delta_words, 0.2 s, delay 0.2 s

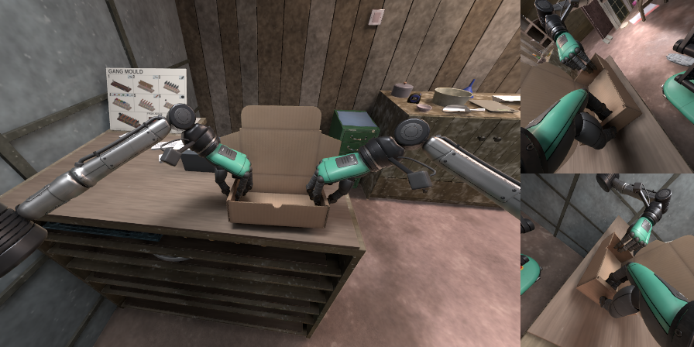R 148 352 324, -12 99 4, -99 -13 11, 5, tips 15 37 123, 24 56 126, 6 57 126, -10 43 56, -22 42 50. L -65 353 350, -1 100 0, -100 -1 9, 5, tips 16 -29 123, 25 -49 125, 6 -50 125, -10 -42 57, -22 -41 51. Base. Head 6 32. Camera 422, -1 63 78, 100 1 0

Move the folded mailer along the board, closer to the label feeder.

R right 3 down 1 tipaway 0 close 5t501509497i498490496m500492496r500500500l500500500 L left 2 away 1 tipaway 0 close 5t501493498i496509497m499506497r499499500l500500500 B501511491 E500500
